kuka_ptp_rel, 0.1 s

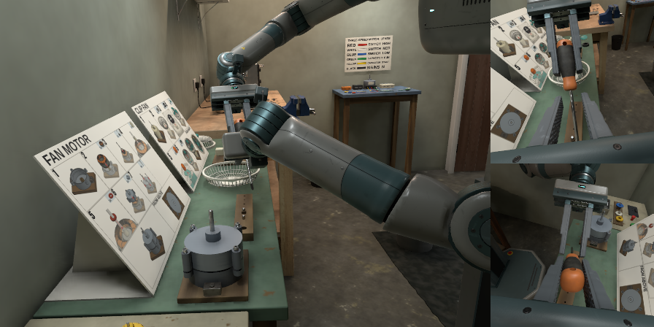R joints 53 75 -81 109 -52 46 -85, 460 -288 193, 2 78 -63, 100 -3 0, 32. L joints 20 2 -43 99 -121 65 -46, 461 -229 158, -3 -89 -46, -100 3 0, 35. Torso joints 913. Base. Camera 603 570 403, -16 -94 -30, -98 18 -5

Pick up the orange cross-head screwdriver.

R: GRIP(22.1)
L: PTP_REL {A1 0.02, A2 0.89, A3 0.43, A4 1.23, A5 0.56, A6 0.57, A7 0.45}
